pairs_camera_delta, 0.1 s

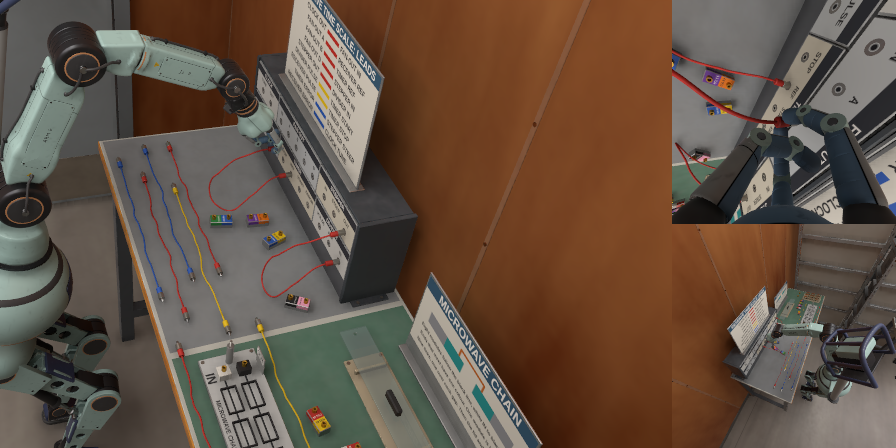R -163 -195 1950, 32 54 78, 87 -49 -1, 18, tips 0 29 101, 10 1 142, -12 2 143. Base. Camera 1418, 16 -72 -68

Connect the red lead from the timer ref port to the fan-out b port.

position x=+16 y=+0 z=+11 rotation rx=+0.0 ry=+1.7 rz=+1.1 grip=-15 thumb thumb_x=+0 thumb_y=+0 thumb_z=+0 index index_x=-19 index_y=-1 index_z=-11 middle middle_x=+19 middle_y=-4 middle_z=-11
